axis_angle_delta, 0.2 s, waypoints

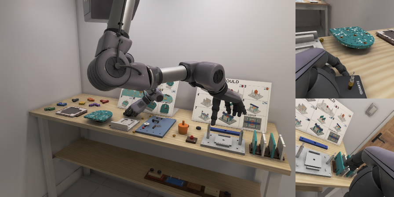R 359 -321 221, 13 4 -99, 96 26 14, 96, tips 15 -12 123, 26 105 124, 5 106 125, -16 106 122, -40 102 103. L 194 355 15, -30 57 -76, 85 53 7, 33, tips 14 -12 124, 23 -76 126, 5 -44 67, -11 -40 59, -27 -38 55. Base. Camera -191 -904 511, 36 89 -28, 93 -37 2

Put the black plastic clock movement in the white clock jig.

right position: 0.0 0.0 0.0; thumb: 0.0 0.0 0.0; ring: 0.0 0.0 0.0; little: 0.0 0.0 0.0
left position: 0.0 0.0 1.6; rotation: -0.41 0.86 -0.30 0.1; gripper: 1.8; thumb: 0.4 -3.0 -0.6; index: -0.2 2.9 -0.8; middle: 0.0 0.0 -0.2; ring: 0.0 -0.1 -0.2; little: 0.0 -0.1 -0.2
base: 0.0 0.0 0.0
